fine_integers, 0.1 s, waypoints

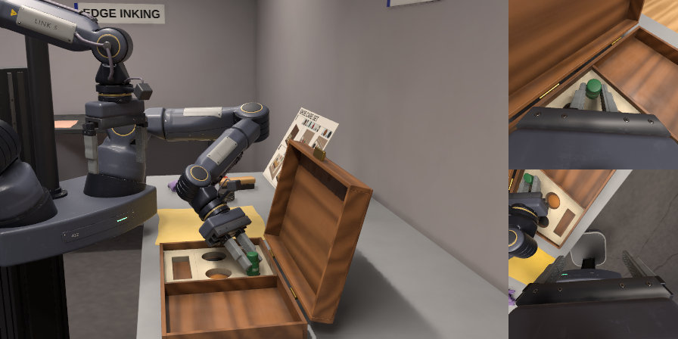R 364 -100 1130, 0 0 -100, 0 -100 0, 110. L 552 90 901, 76 -4 -65, -5 -100 0, 26. Base. Camera 1170 -789 1366, -55 80 -24, 82 57 1
36376,-9990,113006,31410,4,-49,11000,55234,9012,90064,28309,-756,13058,2641,0,0,0

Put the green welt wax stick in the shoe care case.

36351,-9991,113046,31414,0,-18,7700,55235,9004,90067,28382,-762,12913,4041,27,2,6
